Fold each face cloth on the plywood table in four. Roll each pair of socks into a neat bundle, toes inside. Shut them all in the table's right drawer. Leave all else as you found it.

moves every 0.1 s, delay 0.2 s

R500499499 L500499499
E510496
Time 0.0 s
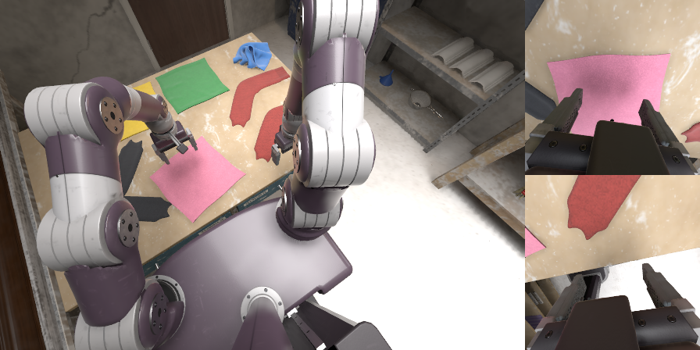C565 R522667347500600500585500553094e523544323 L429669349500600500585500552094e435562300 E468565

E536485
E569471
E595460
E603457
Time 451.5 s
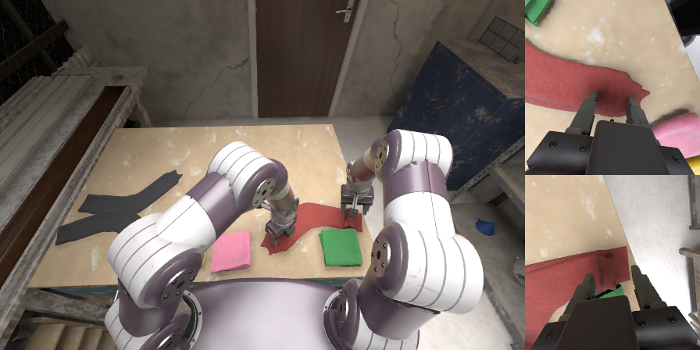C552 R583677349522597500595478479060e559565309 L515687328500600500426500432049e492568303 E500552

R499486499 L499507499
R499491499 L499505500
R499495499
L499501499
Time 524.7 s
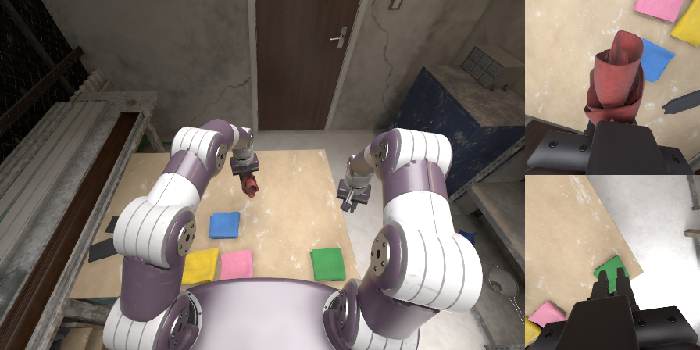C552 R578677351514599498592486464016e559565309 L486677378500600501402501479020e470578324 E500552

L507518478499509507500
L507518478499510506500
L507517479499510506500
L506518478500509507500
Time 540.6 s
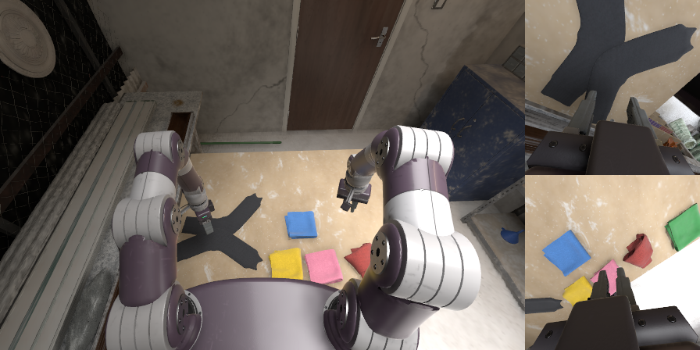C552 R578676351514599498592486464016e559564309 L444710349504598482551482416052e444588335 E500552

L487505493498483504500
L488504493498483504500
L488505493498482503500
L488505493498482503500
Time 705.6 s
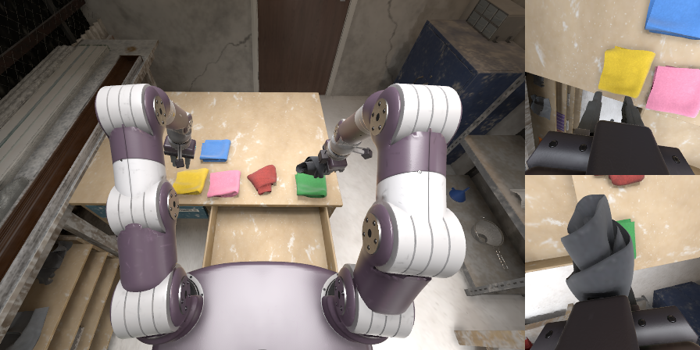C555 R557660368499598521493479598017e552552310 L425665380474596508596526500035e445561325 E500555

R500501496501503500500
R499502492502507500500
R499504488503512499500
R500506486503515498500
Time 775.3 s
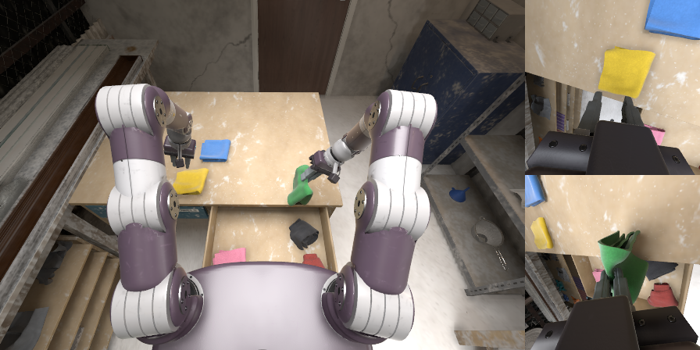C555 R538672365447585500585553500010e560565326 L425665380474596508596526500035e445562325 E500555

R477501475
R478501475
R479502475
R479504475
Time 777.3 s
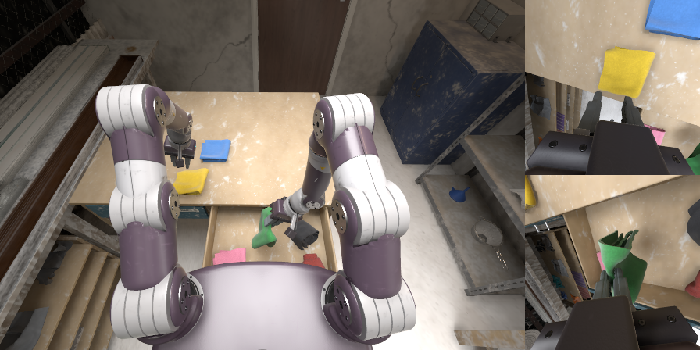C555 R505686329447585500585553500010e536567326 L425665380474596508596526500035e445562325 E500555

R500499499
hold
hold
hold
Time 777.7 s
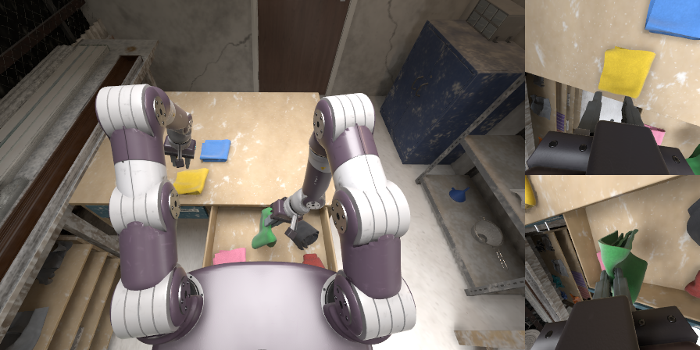C555 R505686328447585500585553500010e536567326 L425665380474596508596526500035e445562325 E500555

hold
hold
hold
hold
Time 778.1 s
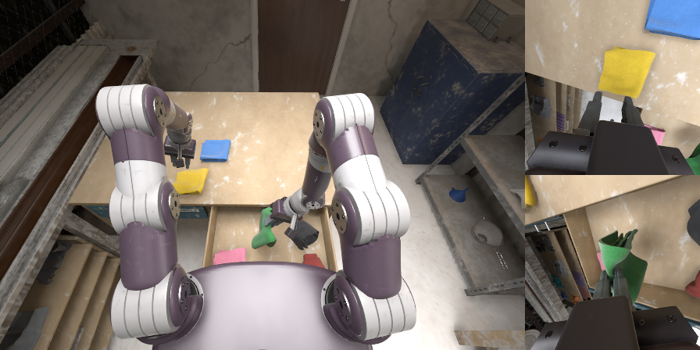C555 R505686328447585500585553500010e536567326 L425665380474596508596526500035e445562325 E500555

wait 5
R498502495
R495505490
R492508484500500501500
R490510481
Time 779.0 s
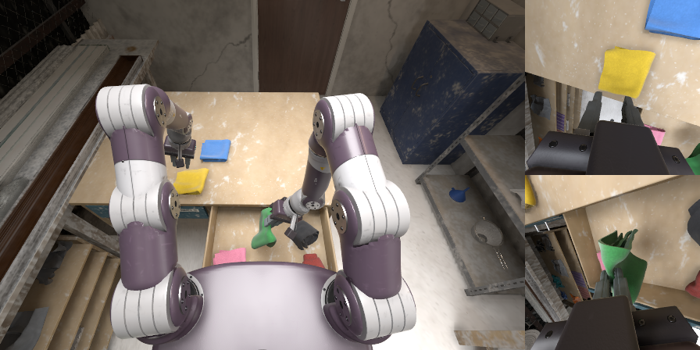C555 R504686328447585500585553500010e535567326 L425665380474596508596526500035e445562325 E500555

R489512480
R489512480501499501500
R489512481
R488512482500500501500
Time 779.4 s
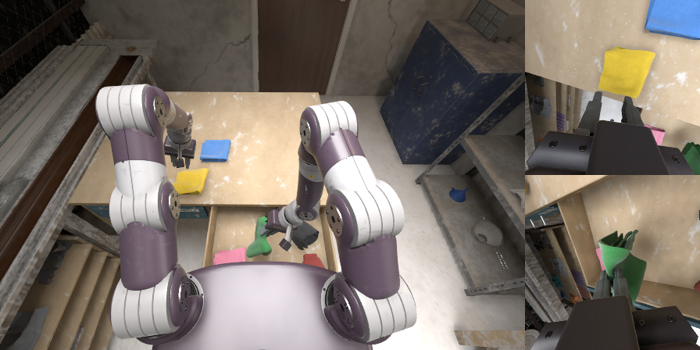C555 R500691321447585500585553499010e529573326 L425665380474596508596526500035e445562325 E500555

R488513481
R488513481
R487512481
R486512481
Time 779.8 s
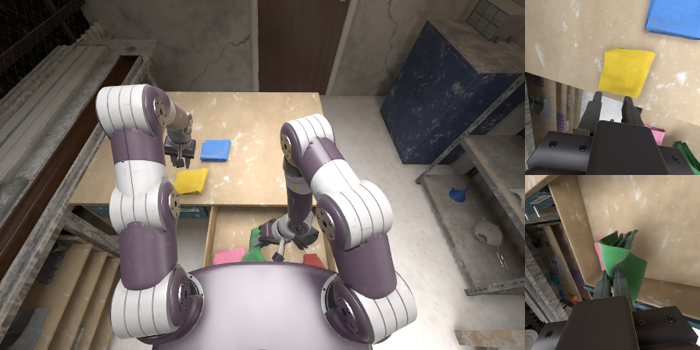C555 R495697313446584500584554500010e521580326 L425665380474596508596526500035e445562325 E500555

R486513483
R487515486
R489517490
R493518495
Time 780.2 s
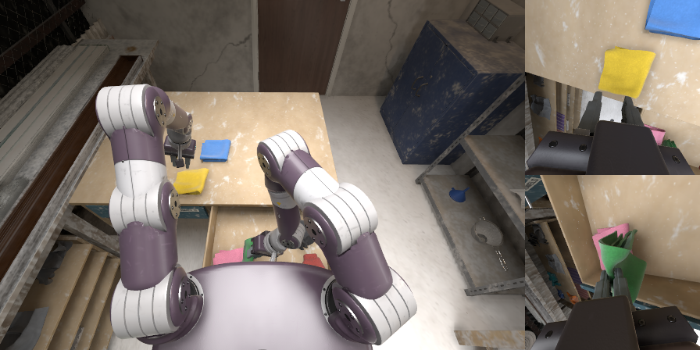C555 R488703305446584500584554500010e509588322 L425665380474596508596526500035e446562325 E500555

R505516497501500499500e503516498 Le501501501
R516512498e516511502 Le501501501
R520506499e520506506
R517502500e520502505 Le500502501
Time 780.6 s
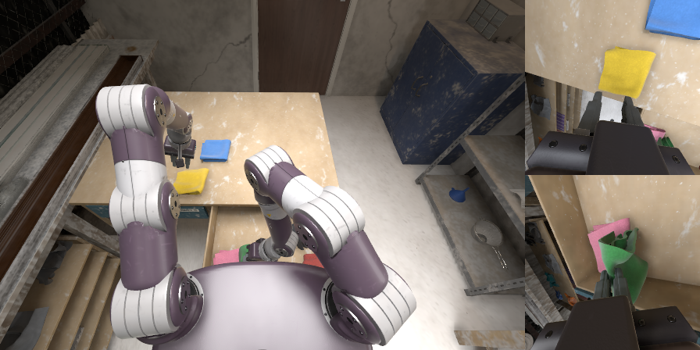C555 R486711302446584500584554500010e505596319 L425665380474596508596526500035e446562325 E500555

R509500499
R503500499
hold
hold
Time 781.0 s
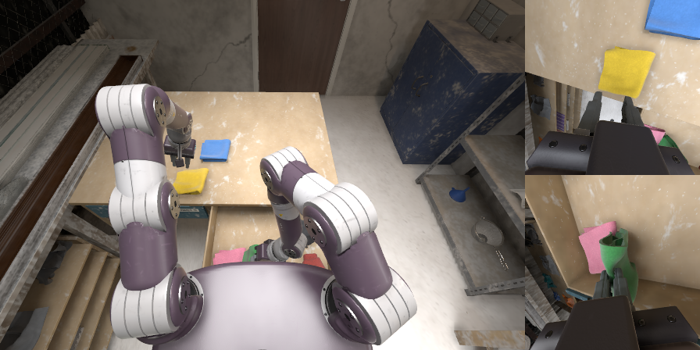C555 R492712303447585501585553500010e512598321 L425665380474596508596526500035e445562325 E500555

hold
hold
hold
hold
hold
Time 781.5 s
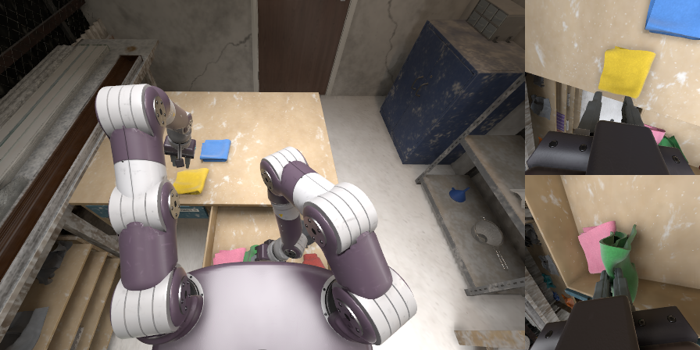C555 R492713302447585501585553500010e512598321 L425665380474596508596526500035e446562325 E500555

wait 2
R504501499
R508503499
R512505500e517505503 Le500500501
R515507500
R514506499
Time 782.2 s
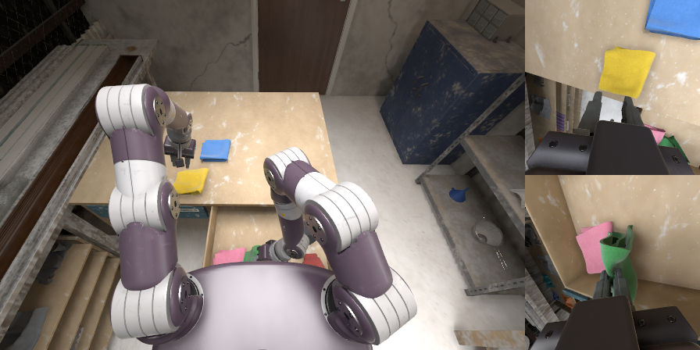C555 R495714302447585500585553500010e514599322 L425665380474596508596526500035e446562325 E500555

R510504499
R505502499
hold
hold
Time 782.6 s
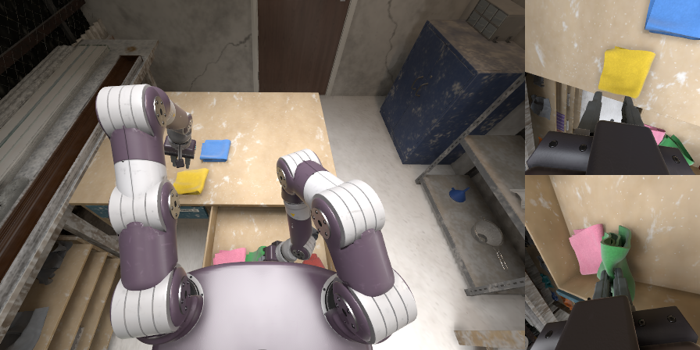C555 R499717303447585501585553500010e521602323 L425665380474596508596526500035e445562325 E500555

hold
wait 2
R504502499
R508505499
R513508499500500499500
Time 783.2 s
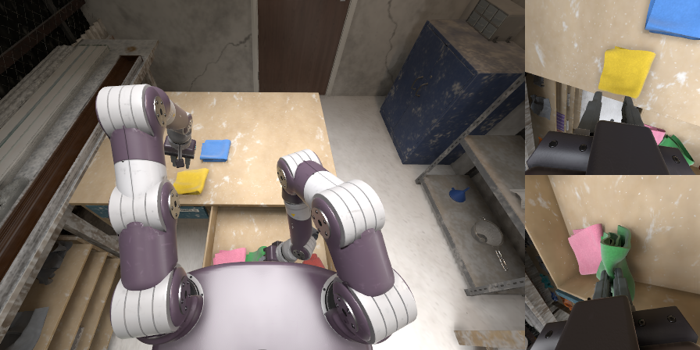C555 R500717303447585501585553500010e521602324 L425665380474596508596526500035e445562325 E500555

R516511500500500498500
R516513499500500498500
R516514499500500498500
R515515499500500496500
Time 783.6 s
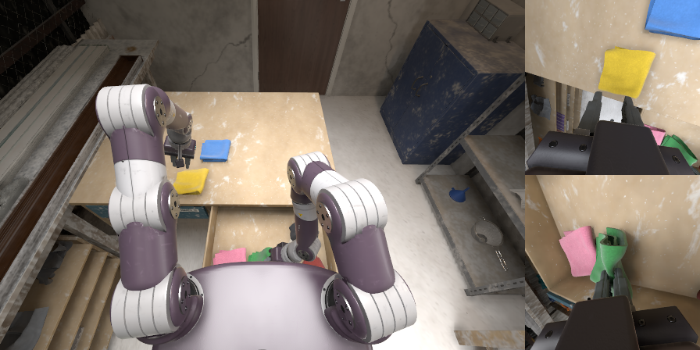C555 R505721302448586500586552500010e528606326 L425665380474596508596526500035e445562325 E500555

R514516500500500495500
R512517500500500494500
R510518499501500494500
R507515499501499494500
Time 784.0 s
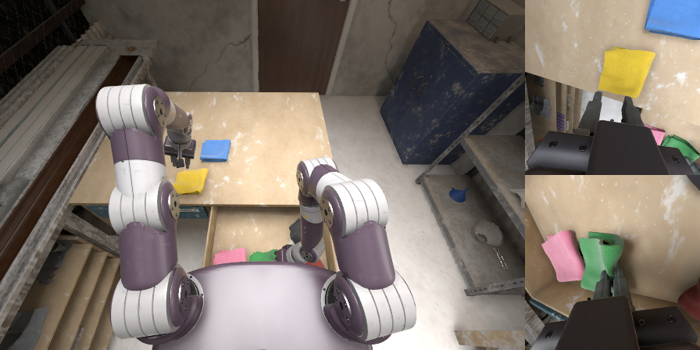C555 R511728302453588500588547500010e534612327 L425665380474596508596526500035e445562325 E500555

R504511499500500495500
R502505500
R501501500
hold
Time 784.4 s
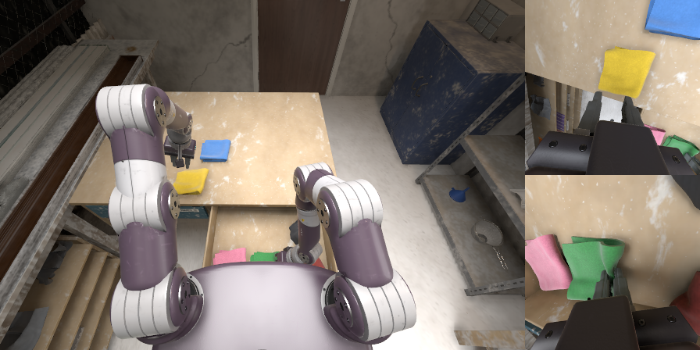C555 R514735302459591500591541500010e532617326 L425665380474596508596526500035e445562325 E500555

hold
R504501499500500497516
R508502499500500495500
R506501499500500496500
hold
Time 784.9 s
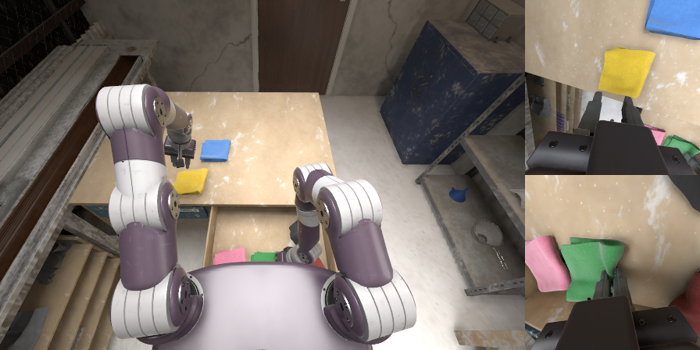C555 R514735303461592500592539500015e532617326 L425665380474596508596526500035e445562325 E500555

hold
hold
hold
R504500499500499497517
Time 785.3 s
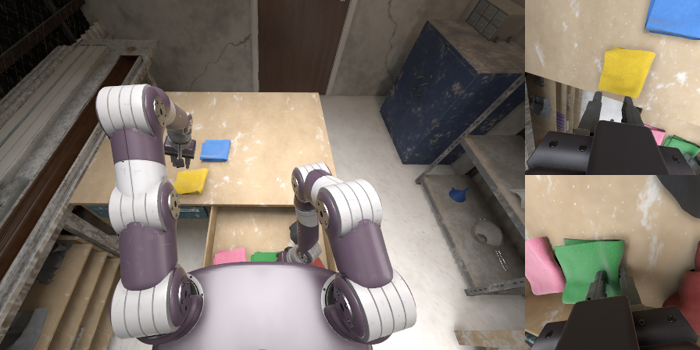C555 R516735302464593500593536499026e531616326 L425665380474596508596526500035e445562325 E500555

R508501499500499494500
hold
R502500499
hold
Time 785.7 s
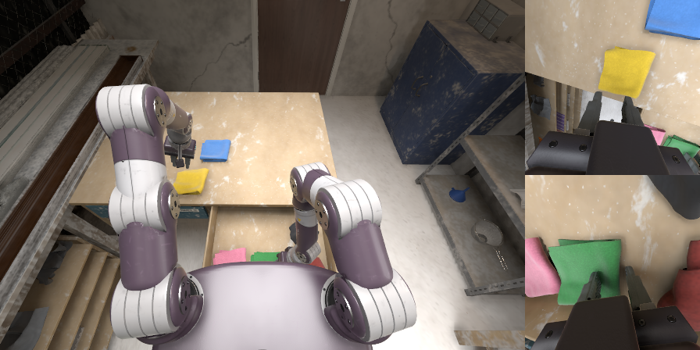C555 R518736302469595499595531500043e530615325 L425665380474596508596526500035e445562325 E500555

hold
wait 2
R502495500
R504490500
R506484499
